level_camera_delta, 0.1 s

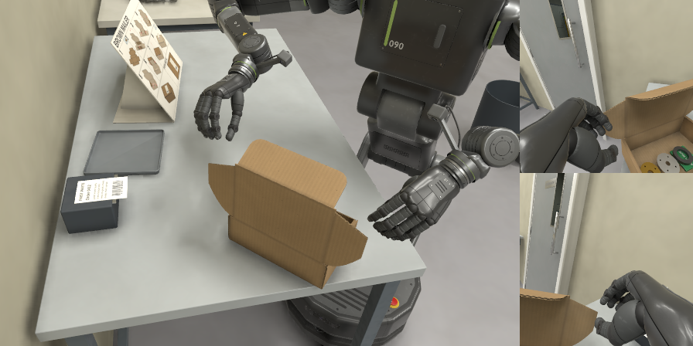R -56 508 715, -3 77 -64, -68 -48 -55, 22, tips 15 29 123, 21 65 125, 4 68 125, -13 68 121, -27 70 109. L 246 548 533, -54 82 17, 55 19 81, 24, tips 15 -29 123, 21 -67 125, 4 -67 125, -13 -68 122, -28 -71 109. Base. Camera 1551, 3 65 76, 100 -4 0

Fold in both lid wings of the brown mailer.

R489502485503505480504t500496500i500502501m500499501r500499500l500500500 L485487475511476504495t501493498i500505499m500502499r500500500l500500500 B500500500
